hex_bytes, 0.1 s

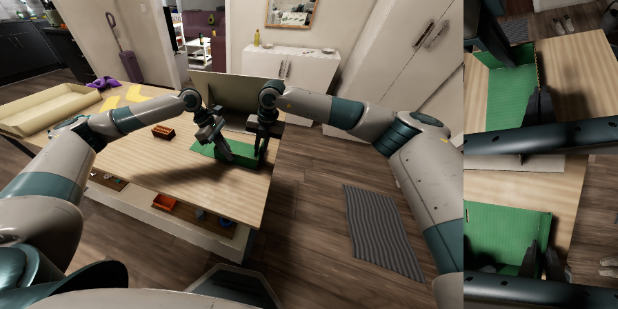R 117 468 453, -2 100 1, 93 2 -36, 16. L -4 455 425, 50 85 -18, -36 1 -93, 2. Base. Camera 497, 0 72 69, 100 0 0

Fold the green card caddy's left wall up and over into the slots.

7FC8057FC7F57FE7FEEF5800800800800800800FFF800800800
